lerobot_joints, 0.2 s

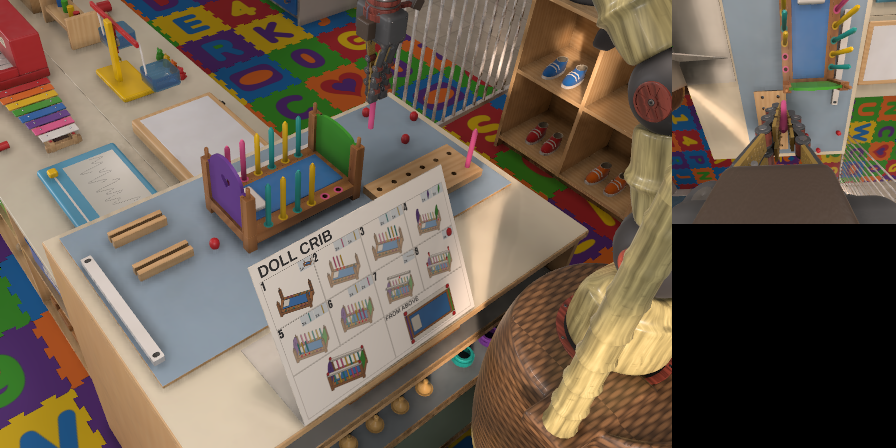R joints -1 19 24 78 0 59 -94, 670 14 293, 1 -1 -100, 100 9 0, 9. Torso joints 231. Base. Camera -225 736 1037, 58 -42 -70, -55 -84 5
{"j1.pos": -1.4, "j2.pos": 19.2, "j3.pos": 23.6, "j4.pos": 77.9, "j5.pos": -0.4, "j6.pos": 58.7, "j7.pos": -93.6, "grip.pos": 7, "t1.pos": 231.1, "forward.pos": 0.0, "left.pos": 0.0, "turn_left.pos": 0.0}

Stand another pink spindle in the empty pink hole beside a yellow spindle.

{"j1.pos": -5.8, "j2.pos": 20.0, "j3.pos": 23.7, "j4.pos": 77.4, "j5.pos": 0.0, "j6.pos": 58.3, "j7.pos": -89.4, "grip.pos": 0, "t1.pos": 231.0, "forward.pos": 0.0, "left.pos": -0.2, "turn_left.pos": 0.0}
